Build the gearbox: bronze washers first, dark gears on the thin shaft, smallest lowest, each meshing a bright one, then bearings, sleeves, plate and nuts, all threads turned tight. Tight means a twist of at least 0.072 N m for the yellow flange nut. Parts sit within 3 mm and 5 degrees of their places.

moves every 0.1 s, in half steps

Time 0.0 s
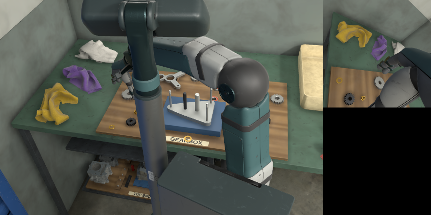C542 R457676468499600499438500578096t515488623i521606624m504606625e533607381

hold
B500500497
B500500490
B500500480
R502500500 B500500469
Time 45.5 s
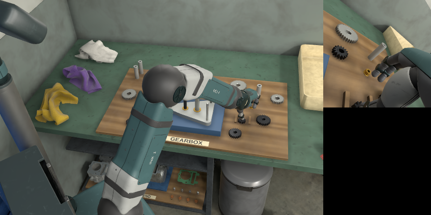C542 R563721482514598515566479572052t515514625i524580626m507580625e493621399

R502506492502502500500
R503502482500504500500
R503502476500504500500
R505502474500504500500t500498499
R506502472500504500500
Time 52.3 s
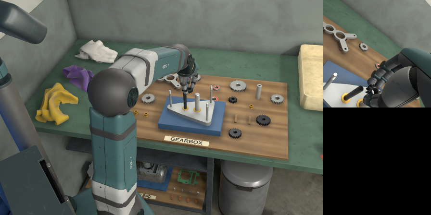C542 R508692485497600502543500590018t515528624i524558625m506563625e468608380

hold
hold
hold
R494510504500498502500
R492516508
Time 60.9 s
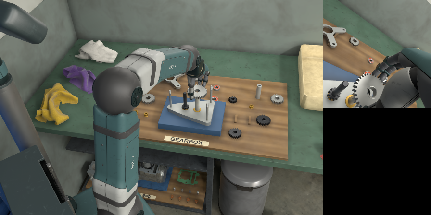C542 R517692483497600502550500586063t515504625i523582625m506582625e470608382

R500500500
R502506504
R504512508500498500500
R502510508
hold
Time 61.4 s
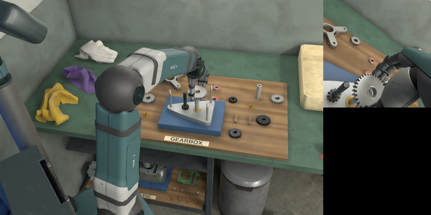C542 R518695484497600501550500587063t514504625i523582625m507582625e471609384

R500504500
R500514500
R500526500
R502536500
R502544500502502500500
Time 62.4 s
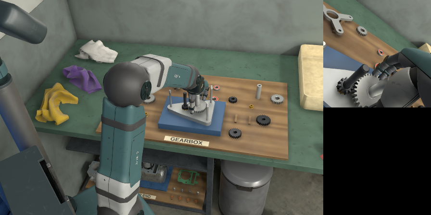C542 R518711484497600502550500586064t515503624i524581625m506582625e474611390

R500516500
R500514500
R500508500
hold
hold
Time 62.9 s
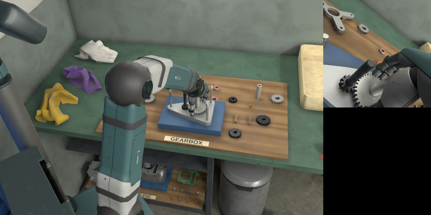C542 R518713484497600502550500586063t515503624i524581625m506582625e475612391

Rt500506500i500498500m500497500
R500496500t500499500i500499500m500499500
R500486500t500498500i500502500m500502500
R500472500t500496500i500504500m500504500
R500448500t500495500i500511500m500510500
R500432500t500499500
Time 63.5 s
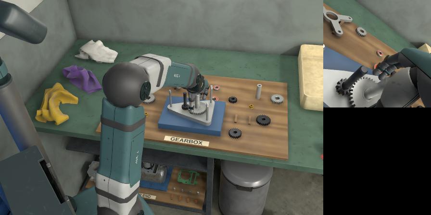C542 R518707484497600502550500586073t515499624i524586625m506587625e474611388

R500450500t500502500i500506500
hold
hold
R500500500
R502492500t500506500i500493500m500494500
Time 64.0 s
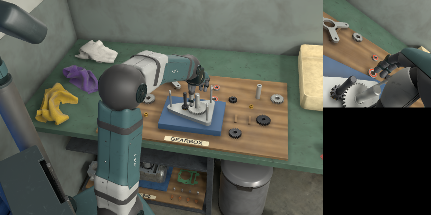C542 R518701484497600502550500586077t515501624i524592625m506593625e472610386

R514462507500502500500t500502500i500499500m500499500
R527434516500504500500t500507500i500497500m500497500
R552442531500506500500t500505500i500495500m500495500
R578474544500510500500t500505500i500495500m500495500
R591502551500510500500t500505500i500495500m500495500
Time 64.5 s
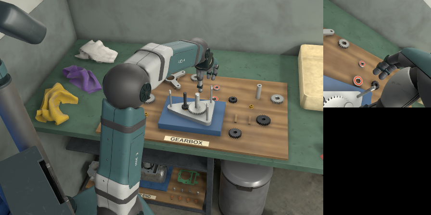C542 R528690491496600502554500584062t515508624i524585625m506586625e476611390

R589518549500508500500t500501500i500499500m500499500
R578542542500506498500t500505500i500497500m500497500
R568568536500506498500t500502500m500497500
R558580531502506498500t500504500
R552578529t500499500m500499500
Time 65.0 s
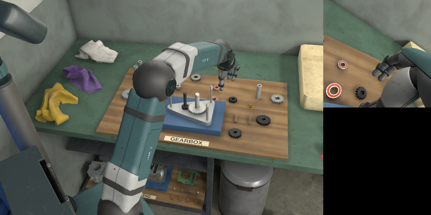C542 R547703502497600502559500581054t515513624i524582625m506582625e489622405

R543564522500504498500t500499500
R531546516t500499500
R516524507
hold
hold
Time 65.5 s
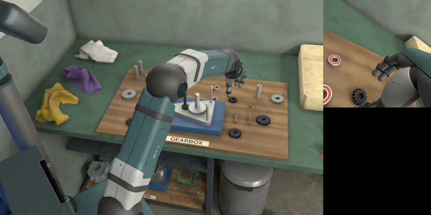C542 R554713505497600502561500580055t515512624i524581625m506582625e494629411

hold
R500540500t500505500i500495500m500495500
R500574500
R500568500t500505500i500495500m500495500
R500536500t500504500i500495500m500495500
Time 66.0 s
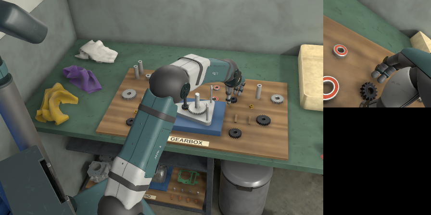C542 R554724505497600502561500580046t515516624i524577625m506577625e496632414

Rt500504500i500495500m500495500
Rt500504500i500495500m500495500
Rt500504500i500495500m500495500
Rt500504500i500495500m500495500
Rt500505500i500495500m500495500
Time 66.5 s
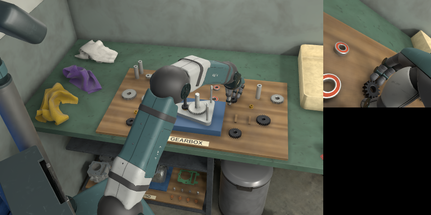C542 R554725505498600502561500580035t515520625i524569625m506571625e496632414

Ri500495500m500495500
R500504500t500506500i500495500m500495500
Rt500506500i500497500m500495500
Rt500501500i500501500m500495500
Rt500506498i500498499m500499499
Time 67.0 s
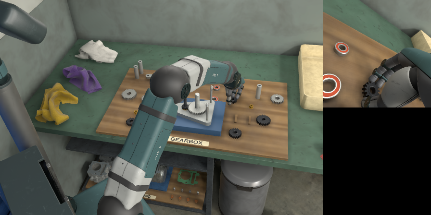C542 R554725505497600502561500580029t515522625i524565626m506565626e496632414

Rt500510498i499495499m500498499
Rt501515496i499493498m500496498
hold
R500502500t501514497m500495498
R500494500
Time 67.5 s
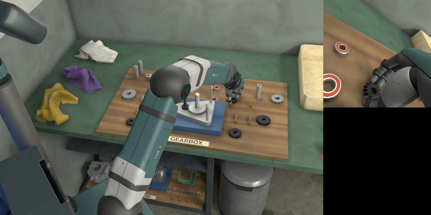C542 R554725505498600502561500580025t515524624i524564625m506565625e496632414

R498482500m500494498
R496464498t501510498i499495499m500495498
R492448496500500500500t500508499i500496500m500496499
R476430491500498500500
R459412484500496500500i499496499
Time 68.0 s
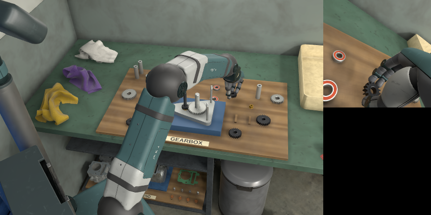C542 R552715504497600502560500580026t515524624i524564626m507566625e493628411

R445404477500494500500t501509498
R441406475500494500500t501510498m499495498
R433416474500492500500t501512497i499495498m499494498
R424430470498492502500t501512497
R410458463498490502500
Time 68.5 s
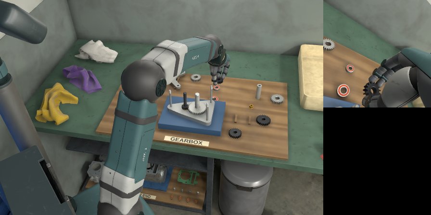C542 R536692497497600502555499583025t515525624i524564625m506566625e481615397

R398484460500486500500
R394502458500484500500
R398508460498486502500
R416510469498488502500
R437512478500490502500
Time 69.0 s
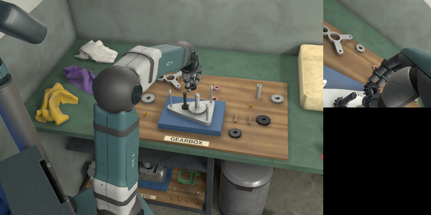C542 R511691487497600502544499590025t515525624i524564625m506566625e469609383

R467508490
Rt501508498i500496499m500495498
hold
R498502500
R498500500
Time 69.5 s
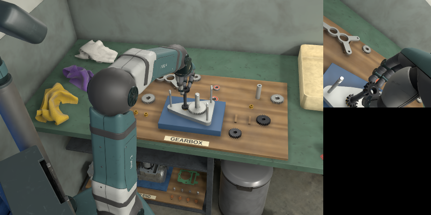C542 R507692486497600502543500590026t515524624i524564625m506566625e468608381

hold
hold
R500508504
R500514506500498500500
R498512504
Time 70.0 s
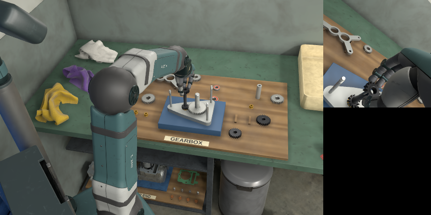C542 R506694487497600502542500591026t516524624i524564625m506566625e469608382

hold
R500504500
R502512500
R500522500
R500530500
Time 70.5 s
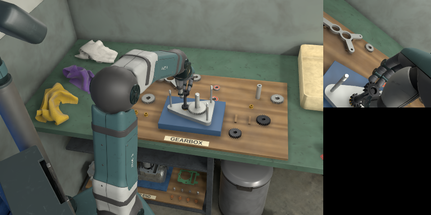C542 R506697487497600502542500591026t516524624i524564625m506565625e469609383

R500542500
R500550500
R500546500
R500538500
R500528500t500510499i499496499
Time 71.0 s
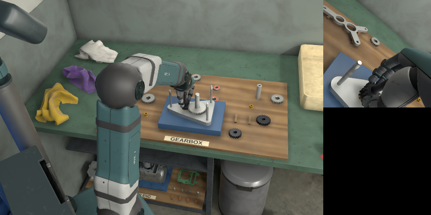C542 R506709487497600502542500591026t515524624i524564625m506565625e471610388

R500518500
R500508500
Rt501511498
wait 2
R500498500t500505499i500498499m500498499
R500494500t500499500i500499500m500499500
